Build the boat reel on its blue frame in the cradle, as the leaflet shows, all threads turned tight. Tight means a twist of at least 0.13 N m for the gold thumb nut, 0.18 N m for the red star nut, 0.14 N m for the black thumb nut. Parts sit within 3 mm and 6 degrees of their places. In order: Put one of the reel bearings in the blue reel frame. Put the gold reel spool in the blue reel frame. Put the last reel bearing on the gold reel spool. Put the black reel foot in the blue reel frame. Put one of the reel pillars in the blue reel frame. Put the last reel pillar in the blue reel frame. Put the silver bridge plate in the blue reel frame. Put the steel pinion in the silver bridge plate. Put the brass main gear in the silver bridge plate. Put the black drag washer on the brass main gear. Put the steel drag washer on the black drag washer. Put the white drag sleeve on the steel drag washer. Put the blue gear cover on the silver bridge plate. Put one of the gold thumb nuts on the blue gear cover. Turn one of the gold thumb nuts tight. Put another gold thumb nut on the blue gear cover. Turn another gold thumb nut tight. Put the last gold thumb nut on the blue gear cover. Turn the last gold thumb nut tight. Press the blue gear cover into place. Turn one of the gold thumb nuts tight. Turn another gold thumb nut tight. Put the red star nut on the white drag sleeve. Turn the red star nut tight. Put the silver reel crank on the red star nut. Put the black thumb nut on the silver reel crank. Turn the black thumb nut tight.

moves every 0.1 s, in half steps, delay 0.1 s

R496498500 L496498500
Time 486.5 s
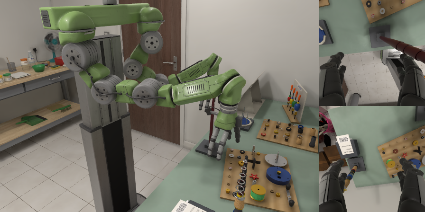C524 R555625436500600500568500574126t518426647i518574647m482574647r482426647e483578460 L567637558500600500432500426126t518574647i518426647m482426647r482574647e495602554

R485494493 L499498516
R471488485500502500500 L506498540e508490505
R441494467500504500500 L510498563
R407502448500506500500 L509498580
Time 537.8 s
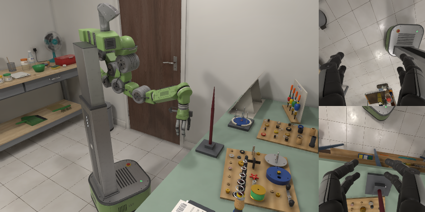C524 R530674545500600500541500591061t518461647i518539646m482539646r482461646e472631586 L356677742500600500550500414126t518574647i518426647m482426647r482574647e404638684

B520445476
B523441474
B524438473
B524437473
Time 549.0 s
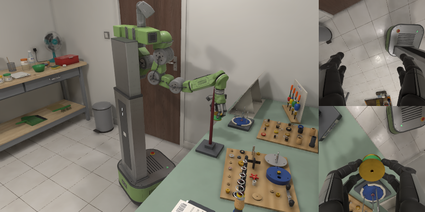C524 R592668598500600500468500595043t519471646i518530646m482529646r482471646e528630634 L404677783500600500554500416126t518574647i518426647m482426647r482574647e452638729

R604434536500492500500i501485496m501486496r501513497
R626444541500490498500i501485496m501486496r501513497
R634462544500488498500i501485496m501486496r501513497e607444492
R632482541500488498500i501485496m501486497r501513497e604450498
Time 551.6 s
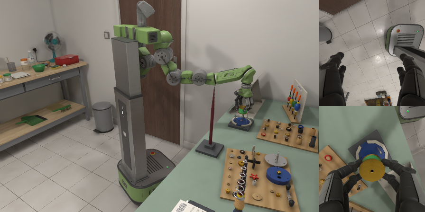C524 R637670613500600500457500590043t518471646i518530646m482529646r482471646e562618632 L404676783500600500554500416126t518574647i518426647m482426647r482574647e452638729

R498520500i502485496m502486496r502513497
R496536500i502485496m502486496r502513497e500530502
R496544500i502485496m502486496r502513497e498534502
R496550500i502485496m502486496r502513497
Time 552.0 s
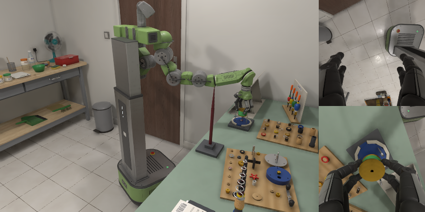C524 R637675613500600500457500590043t518471646i518530646m482529646r482471646e562621632 L404677783500600500554500416126t518574647i518426647m482426647r482574647e452638729

R498544500i502485496m502486496r502513497
R496530500i502485496m502486496r502513497
R496514500i502485496m502486496r502513497
Ri502485496m502485496r502513497
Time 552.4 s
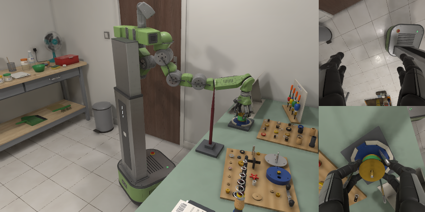C524 R637684613500600500457500590043t518471646i518530646m482529646r482471646e562626632 L404676783500600500554500416126t518574647i518426647m482426647r482574647e452638729

R498500500i502485496m502485496r502513497
Ri502485496m502486496r502513497
Ri502485496m502486496r502513497
Rt500508498i501488497m501489498r501510498
Rt500503499i500496499m500496499r500503499
Rt500499500i500501500m500501500r500499500
Rt500499500i500501500m500501500r500499500
Rt500498500i500502500m500502500r500498500
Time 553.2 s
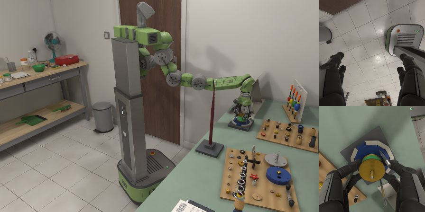C524 R637684613500600500457500590046t518469646i518531646m482531646r482470646e562627632 L404676783500600500554500416126t518574647i518426647m482426647r482574647e452638729

R496498502t500498500i500502500m500502500r500498500
Rt500497500i500503500m500502500r500497500
Rt500498500i500502500m500502500
R498498500i500501500m500501500
Rm500501500
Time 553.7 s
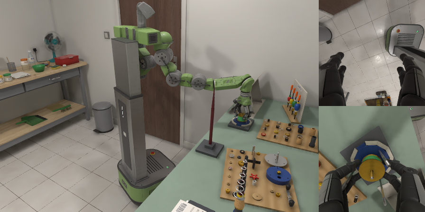C524 R637684613500600500457500590052t518466646i518534646m482534646r482467646e562627632 L404676783500600500554500416126t518574647i518426647m482426647r482574647e452638729

Rt500499500
Rr500499500
Ri500501500
R498494500
R498474502
R498448502
R498422502
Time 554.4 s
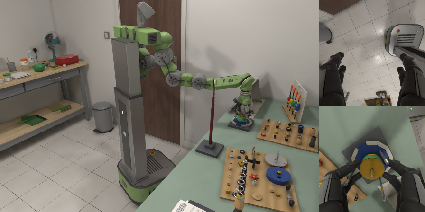C524 R637681613501600500456500590053t518466646i518534646m482534646r482466646e562626632 L404676783500600500554500416126t518574647i518426647m482426647r482574647e452638729

R494410500t500502500i500498500m500498500r500502500
R480424495500506502500t500508500i500492500m500492500r500508500
R461452490500514502500t500512500i500489500m500489500r500511500
R427476482500530502500t500511500i500489500m500490500r500511500
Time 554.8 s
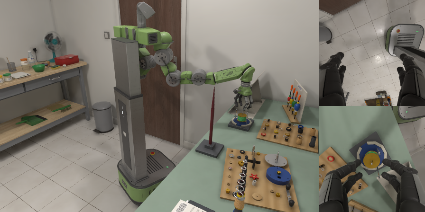C524 R634665613500600500459500591045t518470646i518531646m482530646r482470646e562618632 L404677783500600500554500416126t518574647i518426647m482426647r482574647e452638729

R397492474500542500500t500503499i500495499m500495499r500505499
R376504467500552500500t500501500i500500501m500500501r500500501
R366512464502556502500t500501500i500499500m500499500r500501500e395528508
R370522467502554502500t500506499i500493499m500493499r500507499
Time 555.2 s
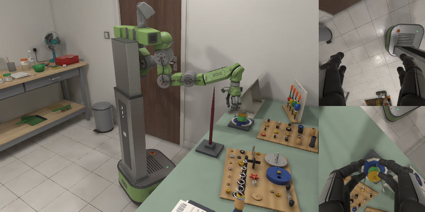C524 R613664607501600500489501599032t518477646i518524646m482524646r482476646e545620633 L404676783500600500554500416126t518574647i518426647m482426647r482574647e452638729

R382532469502550502500t500501500i500498500m500498500r500501500
R411542477500538502500t500502499i500496499m500496499r500503499
R441546485500524504500t500498501i500501501m500502501r500498501
R470534494i500501501
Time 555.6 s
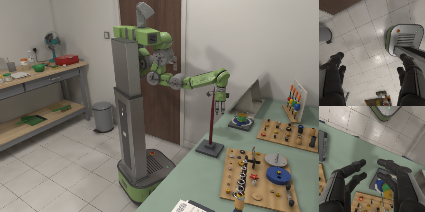C524 R592671601501600500520500598025t518480646i518520646m482520646r482480646e526626636 L404677783500600500554500416126t518574647i518426647m482426647r482574647e452639729

R490514497500504502500
hold
hold
hold
